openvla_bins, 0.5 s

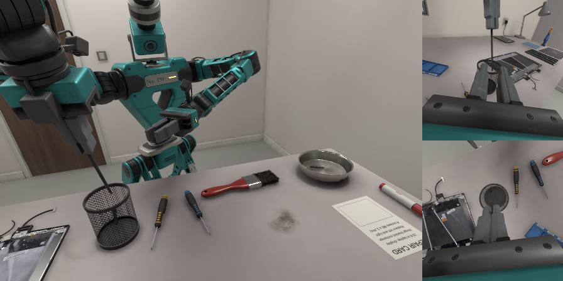R -215 6 362, 2 74 68, 99 -9 7, 5. L -137 -14 521, -50 46 -73, -86 -15 49, 20. Camera 369, -7 -91 -41

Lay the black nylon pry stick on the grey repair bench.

120 92 135 115 191 158 1 128 128 128 128 128 128 54
